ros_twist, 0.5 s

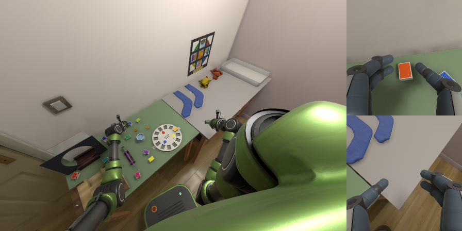R 401 -499 942, 52 -48 -71, -51 -84 19, 60, tips 0 -39 145, 12 38 147, -12 38 147. L 756 138 829, 72 29 -63, 15 -95 -26, 40, tips 0 29 146, 12 -28 146, -12 -28 147. Base. Camera 101 -33 1610, 55 -27 -79, -43 -90 0

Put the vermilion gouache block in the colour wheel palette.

right_twist: {linear: {x: 0.000, y: 0.000, z: 0.000}, angular: {x: 0.00, y: 0.00, z: 0.00}}
right_gripper: {position: 0.060}
right_thumb: {thumb_x: 0.000, thumb_y: 0.000, thumb_z: 0.000}
right_index: {index_x: 0.000, index_y: 0.000, index_z: 0.000}
right_middle: {middle_x: 0.000, middle_y: 0.000, middle_z: 0.000}
left_twist: {linear: {x: -0.001, y: 0.000, z: -0.019}, angular: {x: 0.00, y: 0.00, z: 0.00}}
left_gripper: {position: 0.023}
left_thumb: {thumb_x: 0.000, thumb_y: -0.007, thumb_z: 0.000}
left_index: {index_x: 0.000, index_y: 0.003, index_z: 0.000}
left_middle: {middle_x: 0.000, middle_y: 0.004, middle_z: 0.000}
cmd_vel: {linear: {x: 0.000, y: 0.000}, angular: {z: 0.000}}
